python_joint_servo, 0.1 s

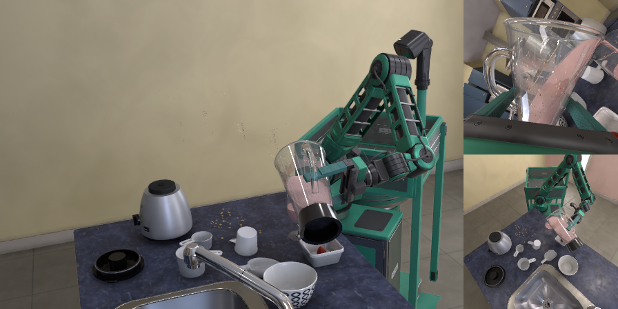R joints -81 29 -36 115 73 14 -61, 808 96 217, 74 -66 -10, -32 -23 -92, 119. Camera 2224 701 932, -80 -47 -36, -49 87 -6
arm.servo_j([-1.408, 0.508, -0.631, 2.008, 1.276, 0.240, -1.059])
arm.gripper.move(0.119)

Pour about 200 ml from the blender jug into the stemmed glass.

arm.servo_j([-1.412, 0.503, -0.633, 2.008, 1.287, 0.232, -1.045])
arm.gripper.move(0.109)
